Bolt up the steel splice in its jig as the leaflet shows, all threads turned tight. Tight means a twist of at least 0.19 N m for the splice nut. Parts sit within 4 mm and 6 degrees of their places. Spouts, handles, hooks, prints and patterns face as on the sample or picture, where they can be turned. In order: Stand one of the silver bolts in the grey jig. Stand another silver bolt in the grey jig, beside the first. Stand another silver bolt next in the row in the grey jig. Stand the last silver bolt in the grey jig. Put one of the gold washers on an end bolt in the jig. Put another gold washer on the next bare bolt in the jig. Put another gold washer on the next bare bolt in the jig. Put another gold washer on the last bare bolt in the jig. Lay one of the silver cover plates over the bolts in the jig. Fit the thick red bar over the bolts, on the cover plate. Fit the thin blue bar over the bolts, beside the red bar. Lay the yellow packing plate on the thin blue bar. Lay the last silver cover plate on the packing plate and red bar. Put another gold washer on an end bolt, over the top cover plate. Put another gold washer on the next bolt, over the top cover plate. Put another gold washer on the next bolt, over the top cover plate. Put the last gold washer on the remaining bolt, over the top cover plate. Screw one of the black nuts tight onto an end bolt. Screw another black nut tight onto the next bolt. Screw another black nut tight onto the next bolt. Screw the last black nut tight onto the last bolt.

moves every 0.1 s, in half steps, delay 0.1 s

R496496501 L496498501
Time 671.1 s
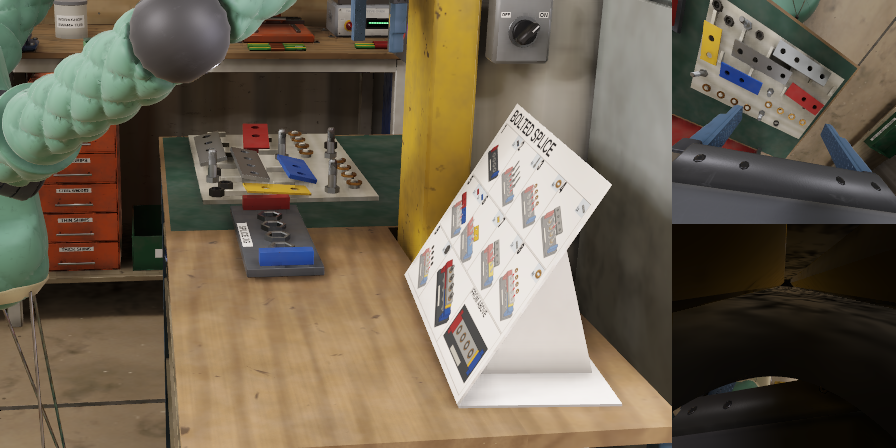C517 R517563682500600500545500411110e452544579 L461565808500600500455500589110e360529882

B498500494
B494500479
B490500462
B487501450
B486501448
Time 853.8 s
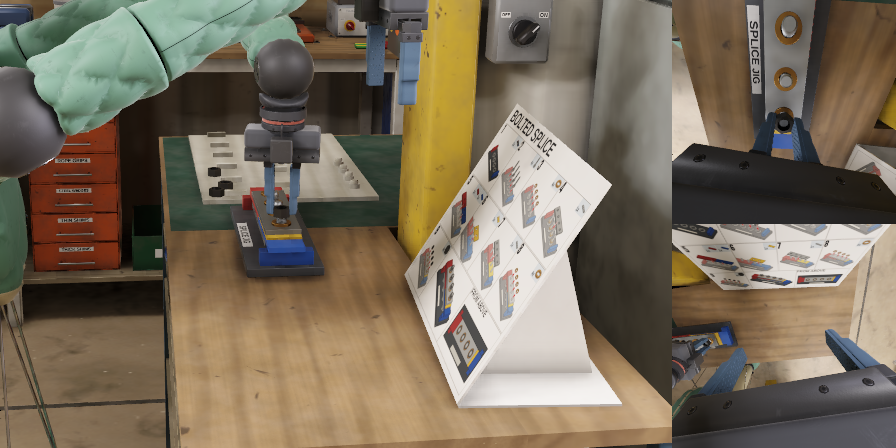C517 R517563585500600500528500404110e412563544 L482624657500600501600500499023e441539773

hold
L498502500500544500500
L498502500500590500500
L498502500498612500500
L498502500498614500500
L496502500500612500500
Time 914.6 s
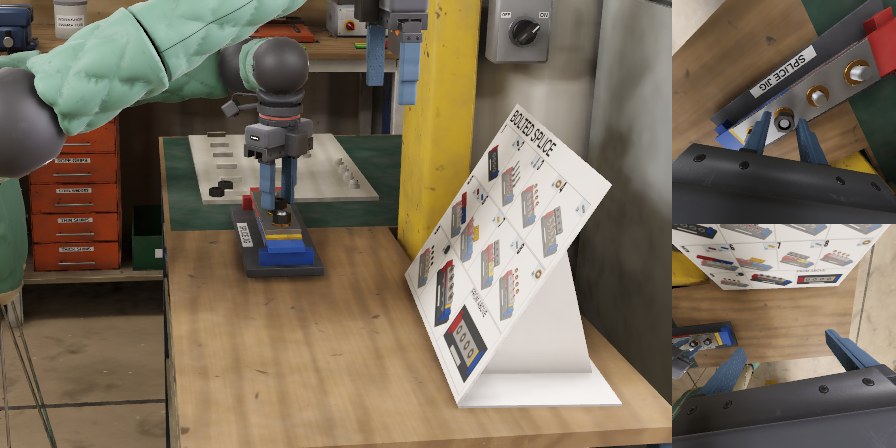C517 R517563585500600500528500404110e411564544 L480625669499600501553500585036e457590792

L496496502500388500500
L496496502498388500500
L498496500500388500500
L498496500500390500500
L496496500500388498500
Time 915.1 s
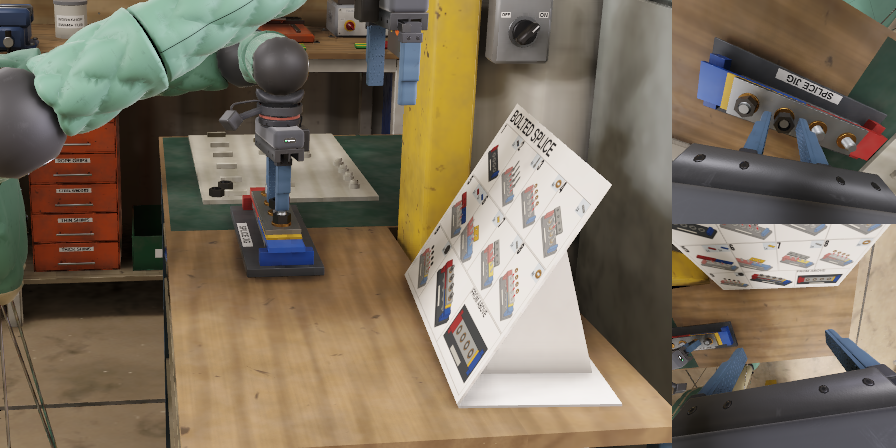C517 R517563585500600500528500404110e411564544 L480625669499600500458500591036e456586793

L496496502500390498500
L498496502500390500500
L498498502500392500500
L498498502500390500500
L496496500500388498500
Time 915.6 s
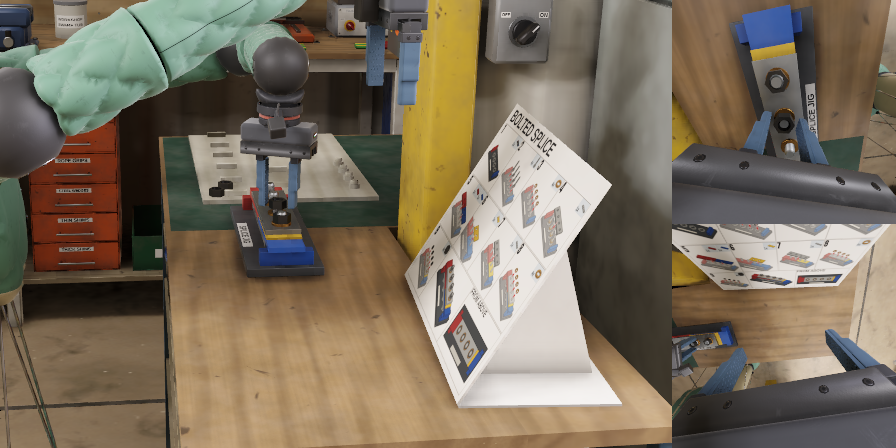C517 R517563584500600500528500404110e411564544 L480625669500600500401500513036e455580793

L496496500500388498500
L498496502500392500500
L498496502498390500500
L498496502500388500500
L498496502500390500500
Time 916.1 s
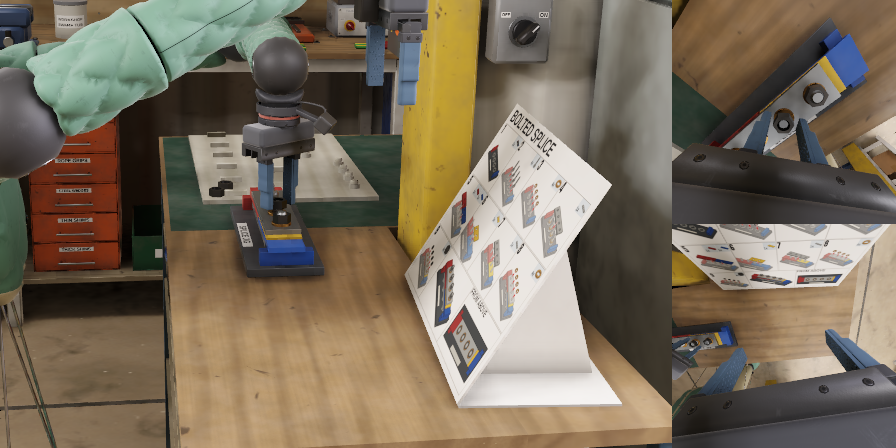C517 R517563584500600500528500404110e411564544 L480625669500600500437500423036e453573793

L498496500500390498500
L496498502500388498500
L496496502500390500500
L498496502500392500500
L498496502500390500500
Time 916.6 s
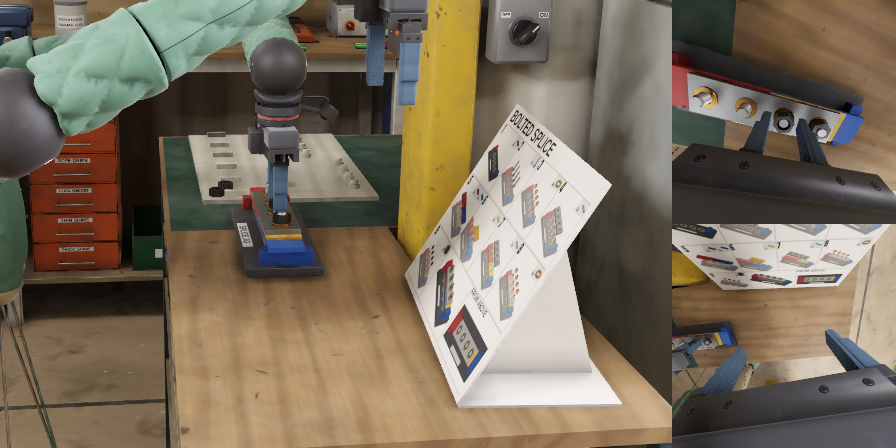C517 R517563584500600500528500404110e411564544 L480625669500600500531500405036e451564793

L496498500500398500500
L498496502500434500500
L498496500500474500500
hold
L498498502500500500464
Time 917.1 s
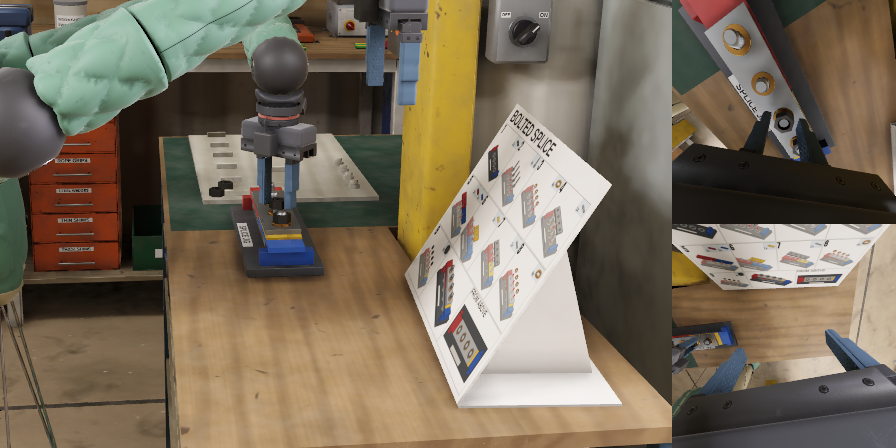C517 R517563584500600500528500404110e411564544 L480625669500600501585500447036e448557792

hold
hold
hold
hold
hold
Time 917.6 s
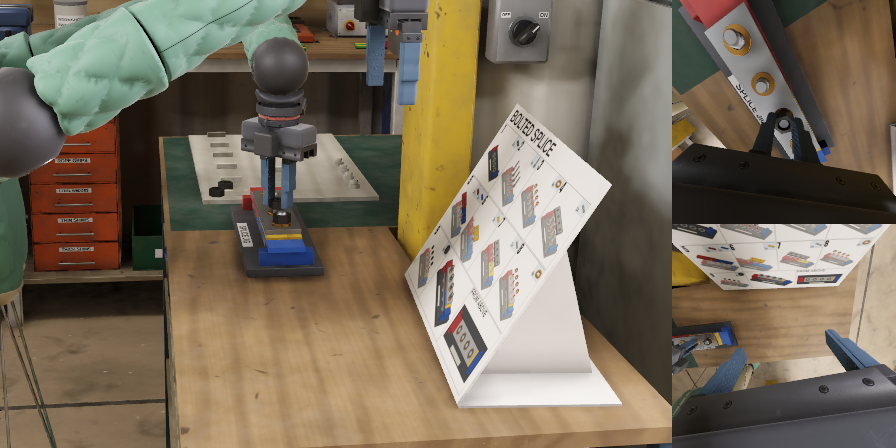C517 R517563585500600500528500404110e411564544 L480625670500600501585500448023e448557792

L496496500500508500500
L496496500500546500500
L496496500500586500500
L498498500498606500500
L498498500498610500500
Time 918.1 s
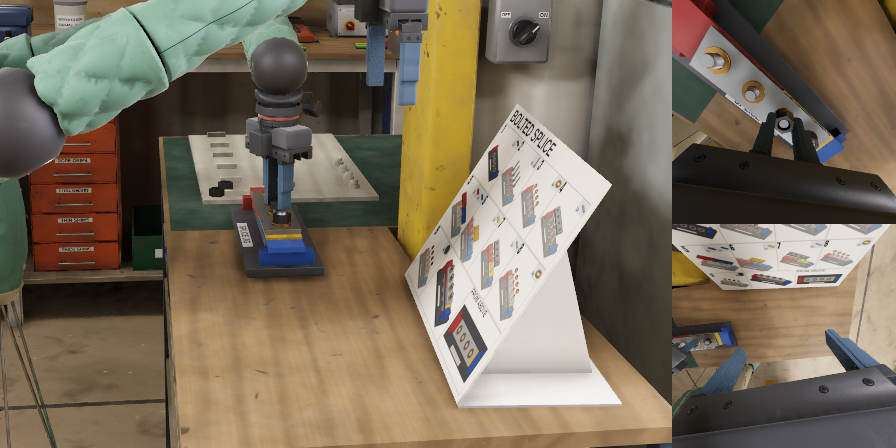C517 R517563584500600500528500404110e411564544 L480625669501600501557500418023e450560792

L498498500500612500500
L498498500500614500500
L498498500500612500500
L498498500498612500500
L498498500498612500500
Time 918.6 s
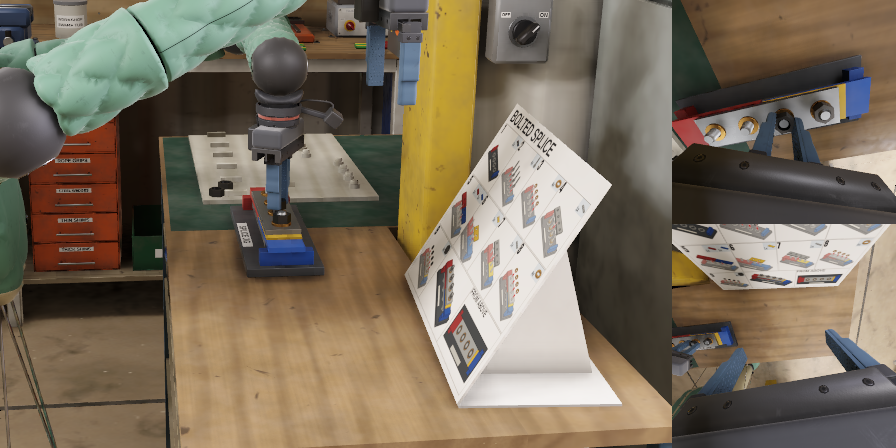C517 R517563584500600500528500404110e411564544 L480625669500600501462501408023e453570793

L498496500498612500500
L496498500500612500500
L496498500500612500500
L498498500500610500500
L498498500498612500500
